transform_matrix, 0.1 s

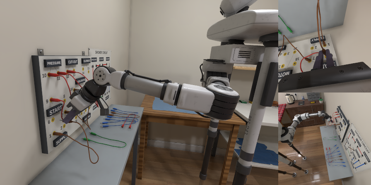R 874 240 999, 64 -7 -77, 13 99 1, 11. Base. Camera 618 771 1247, 0 -97 -24, -100 -1 6
matrix: -0.759 0.125 0.639 0.874 0.102 0.992 -0.073 0.240 -0.643 0.010 -0.765 0.999; gripper: 0.011
base: 0.000 0.000 0.000

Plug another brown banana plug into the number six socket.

matrix: -0.759 0.126 0.639 0.874 0.103 0.992 -0.074 0.240 -0.643 0.010 -0.766 0.998; gripper: 0.000
